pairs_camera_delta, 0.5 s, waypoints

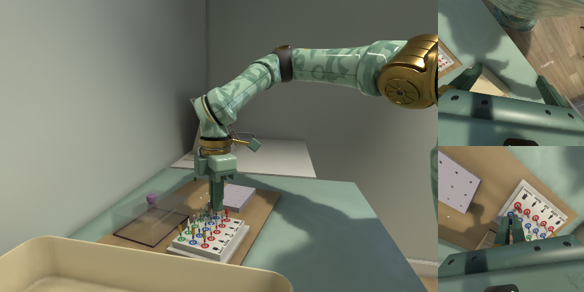R -6 129 591, 0 97 24, 40 22 -89, 8. L 274 -30 186, 1 97 24, 40 22 -89, 110. Base. Camera 335, 0 -97 -24

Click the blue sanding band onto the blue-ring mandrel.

R: position x=+0 y=+16 z=+5 rotation rx=+0.1 ry=+0.0 rz=-0.1 grip=-7 | L: position x=-1 y=-1 z=+1 rotation rx=-0.1 ry=+0.0 rz=+0.0 | base forward=+0 left=+0 turn_left=+0.0
